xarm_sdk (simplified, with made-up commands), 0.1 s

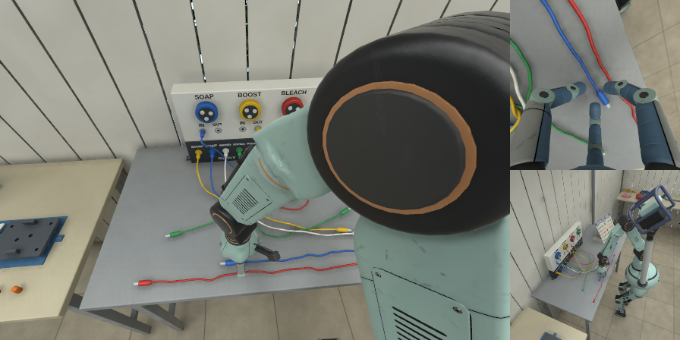R 286 216 45, 1 0 -100, -48 88 0, 30, tips 0 -23 146, 20 11 146, -20 12 146. Base. Head -6 49. Camera 49 202 676, 66 -7 -75, -10 -99 0
arm.set_servo_cartesian([285.6, 216.0, 44.9, 180.0, 0.5, -151.2])
arm.set_gripper_position(181)
arm.move_thumb(0.0, -23.0, 146.4)
arm.move_index(20.1, 11.3, 146.3)
arm.move_middle(-20.2, 11.7, 146.4)
base.move(0.0, 0.0, 0.0)
head.move(-5.8, 48.8)

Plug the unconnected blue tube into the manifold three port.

arm.set_servo_cartesian([291.5, 215.7, 28.3, 180.1, 0.6, -150.9])
arm.set_gripper_position(183)
arm.move_thumb(0.0, -23.6, 147.0)
arm.move_index(20.0, 11.0, 147.0)
arm.move_middle(-20.1, 11.6, 146.4)
base.move(0.1, 0.0, 0.0)
